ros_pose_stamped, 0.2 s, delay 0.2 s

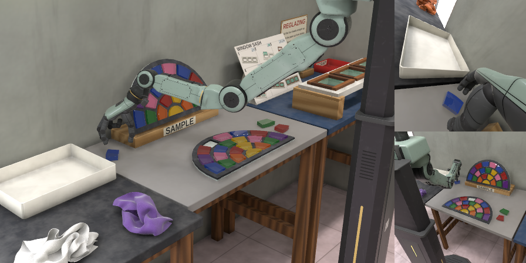R 804 197 79, -1 0 -100, 82 57 -1, 74, tips 19 10 149, 31 103 150, 8 103 150, -13 49 79. Base. Camera -467 1706 927, 48 -79 -39, -85 -52 1
pose: {position: {x: 0.8039, y: 0.1974, z: 0.0786}, orientation: {x: -0.464, y: -0.886, z: 0.004, w: 0.005}}
gripper: {position: 0.0744}
thumb: {thumb_x: 0.0192, thumb_y: 0.0096, thumb_z: 0.1486}
index: {index_x: 0.0309, index_y: 0.1031, index_z: 0.1501}
middle: {middle_x: 0.0082, middle_y: 0.1029, middle_z: 0.1499}
ring: {ring_x: -0.0133, ring_y: 0.0488, ring_z: 0.0791}
base: {forward: 0.0000, left: 0.0000, turn_left: 0.000}

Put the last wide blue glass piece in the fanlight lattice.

pose: {position: {x: 0.8270, y: 0.2074, z: 0.0565}, orientation: {x: -0.473, y: -0.881, z: -0.002, w: 0.001}}
gripper: {position: 0.0745}
thumb: {thumb_x: 0.0192, thumb_y: 0.0095, thumb_z: 0.1486}
index: {index_x: 0.0309, index_y: 0.1033, index_z: 0.1501}
middle: {middle_x: 0.0082, middle_y: 0.1029, middle_z: 0.1500}
ring: {ring_x: -0.0133, ring_y: 0.0488, ring_z: 0.0788}
